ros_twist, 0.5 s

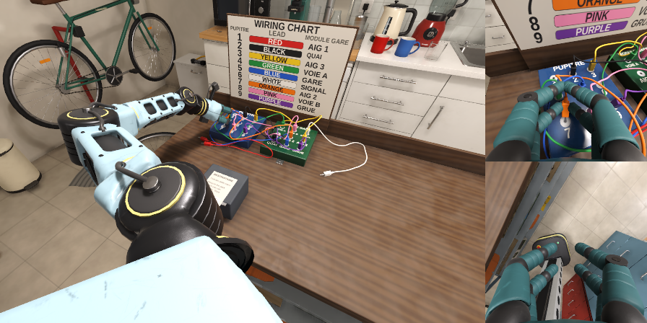R 396 -284 195, 0 0 -100, -23 -97 0, 25, tips 19 -20 131, 19 20 131, -19 20 131, -19 -20 131. L 329 777 79, 76 32 -57, 38 -92 0, 0, tips 19 2 130, 19 -7 131, -19 -11 131, -19 10 131. Base. Head 66 44. Camera 85 77 534, 29 66 -69, 92 -40 0

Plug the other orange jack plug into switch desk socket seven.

right_twist: {linear: {x: 0.000, y: -0.001, z: 0.000}, angular: {x: 0.00, y: 0.00, z: 0.00}}
right_gripper: {position: 0.025}
right_thumb: {thumb_x: 0.000, thumb_y: 0.000, thumb_z: 0.000}
right_index: {index_x: 0.000, index_y: 0.000, index_z: 0.000}
right_middle: {middle_x: 0.000, middle_y: 0.000, middle_z: 0.000}
right_ring: {ring_x: 0.000, ring_y: 0.000, ring_z: 0.000}
left_twist: {linear: {x: -0.028, y: -0.011, z: 0.003}, angular: {x: 0.00, y: 0.00, z: 0.00}}
left_gripper: {position: 0.000}
left_thumb: {thumb_x: 0.000, thumb_y: 0.000, thumb_z: 0.000}
left_index: {index_x: 0.000, index_y: 0.000, index_z: 0.000}
left_middle: {middle_x: 0.000, middle_y: 0.000, middle_z: 0.000}
left_ring: {ring_x: 0.000, ring_y: 0.000, ring_z: 0.000}
cmd_vel: {linear: {x: 0.000, y: 0.000}, angular: {z: 0.000}}
head: {pan: 0.00, tilt: 0.00}
